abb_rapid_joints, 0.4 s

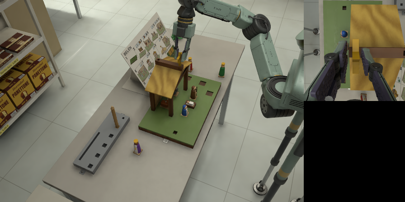R joints 60 116 -62 85 -46 104 133, 672 -6 341, -2 35 -94, 100 3 -1, 24. Torso joints 603. Base. Camera 289 904 1142, 35 -57 -74, -89 -45 -7
MoveAbsJ [60.3,116.0,-62.2,85.3,-46.2,104.3,132.6], vmax, fine, tool0;
g_MoveTo 23.6;
Set_torso [603.4];
Set_base [0.0,0.0,0.0];

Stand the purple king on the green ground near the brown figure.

MoveAbsJ [59.9,116.6,-62.0,84.0,-45.8,105.1,132.4], vmax, fine, tool0;
g_MoveTo 24.5;
Set_base [0.0,0.2,0.0];
